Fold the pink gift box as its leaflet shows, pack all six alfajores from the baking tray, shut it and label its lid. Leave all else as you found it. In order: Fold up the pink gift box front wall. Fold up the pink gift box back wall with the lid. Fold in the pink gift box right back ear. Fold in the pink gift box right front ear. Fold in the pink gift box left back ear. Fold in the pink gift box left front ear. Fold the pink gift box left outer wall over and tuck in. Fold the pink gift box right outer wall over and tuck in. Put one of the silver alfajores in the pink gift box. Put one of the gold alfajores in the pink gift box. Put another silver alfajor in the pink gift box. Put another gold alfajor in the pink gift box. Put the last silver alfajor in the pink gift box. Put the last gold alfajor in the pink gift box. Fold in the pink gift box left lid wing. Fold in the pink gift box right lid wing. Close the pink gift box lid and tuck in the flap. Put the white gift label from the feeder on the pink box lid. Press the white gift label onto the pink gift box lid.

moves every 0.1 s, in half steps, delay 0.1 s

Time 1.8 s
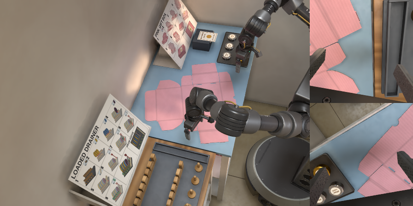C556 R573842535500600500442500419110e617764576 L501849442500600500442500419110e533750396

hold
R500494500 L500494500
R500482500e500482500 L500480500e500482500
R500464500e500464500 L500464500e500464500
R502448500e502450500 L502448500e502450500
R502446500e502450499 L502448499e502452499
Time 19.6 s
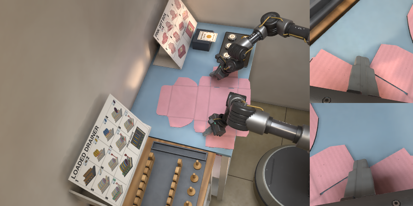C556 R534882552444576534552500585000e613809573 L514882451436576490485500599000e548784419

R565506479499514498500 L521504491500512498500
R560506482499512496500e486494490 L518504492500510498500
R554506483499510498500e479480486 L516504494500510498500e490502483
R545506486499508498500e477474484 L514504495500508500500e491506485
R536506488499508496500e475474484 L511504497500506498500
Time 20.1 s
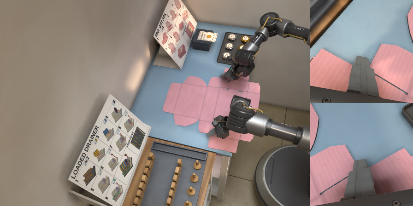C556 R549882547448576539561501579000e611807572 L519882449435576498496500600000e547783414

R523506491e479478486 L509504498499504498500
R511502497e486482488 L504500499
R500490506e492468498 L494488499
R494474509500500500540e491454502 L490470498
R503464478499498498540e470436478 L529456499502506500500
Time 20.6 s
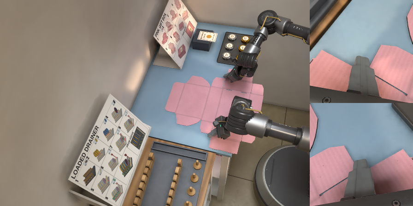C556 R552881547450577540563500578000e608802570 L519881449436577498498500600000e546782414

R520468437497496495540e444424445 L581454504502518500500
R520480412495488488540e440428435 L620470514501546502500
R509496407490482481540e453438441 L631492520501574502500
R499506405487476476540e465452450 L640508527500590502500
R495508406485474476540e473472460 L637512530500594500500
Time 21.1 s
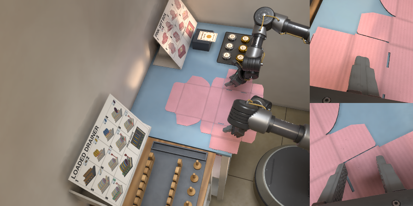C556 R555876530453583532555499584055e597786559 L543874452439576523535499594000e548775416

R498506417487478478540 L619512526502582500500e459584401
R497504429488482483534 L602506521504568501500e455626359
R497506437491484485500 L591506517502560500500
R499504446491486485500 L586504517502560500500
R501504455493488488500 L588504520504562501500
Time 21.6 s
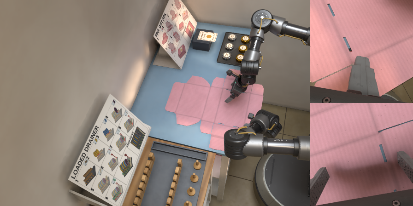C556 R554877511464592516539499592110e592782551 L570876458465576555584500554000e541797394

R499502463494490490500 L590504518504562501500
R501504471496492493500 L592502519504562501500
L588502520504560501500
L564502516504544501500
L533502508502522500500
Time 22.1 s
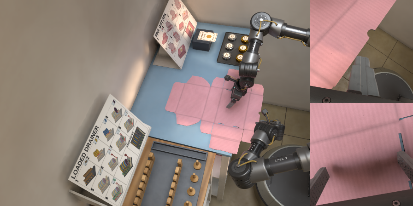C556 R555878504469595511533500595110e591783548 L592877463497575567600500505000e547822372

hold
hold
hold
hold
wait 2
R501498502
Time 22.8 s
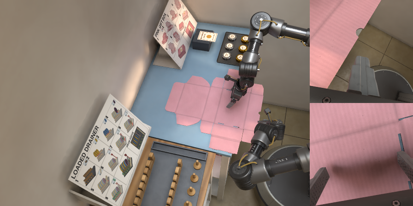C556 R555878504469595511533500595110e591783548 L595877464500574567600500499000e548825372

hold
hold
hold
R499514504500498500500 L500540508e521544481
R499526506 L498576516
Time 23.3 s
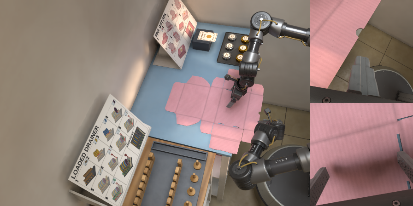C556 R555879505469595510532500595110e591783548 L595880465500574567600500499000e549827371

R501528504500498500500 L485574517
R500518500 L473542518
R502516500 L478508513500500500500
R500516502 L493486504
L493462502
